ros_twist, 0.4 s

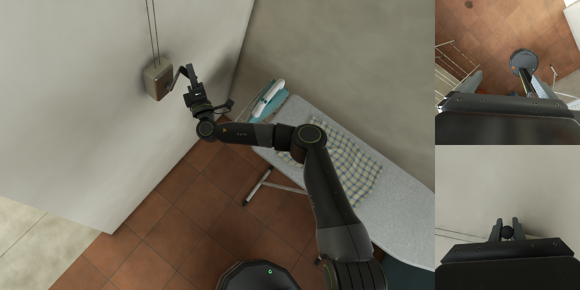R 358 -869 1269, 20 -97 14, -18 -18 -97, 21. L 310 321 1331, 0 0 -100, 0 -100 0, 110. Camera 426 -313 2032, -15 -36 -92, -99 12 12

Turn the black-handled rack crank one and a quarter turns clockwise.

right_twist: {linear: {x: -0.047, y: -0.050, z: -0.122}, angular: {x: 0.00, y: 0.00, z: 0.00}}
right_gripper: {position: 0.016}
left_twist: {linear: {x: -0.001, y: 0.001, z: 0.001}, angular: {x: 0.00, y: 0.00, z: 0.00}}
left_gripper: {position: 0.110}
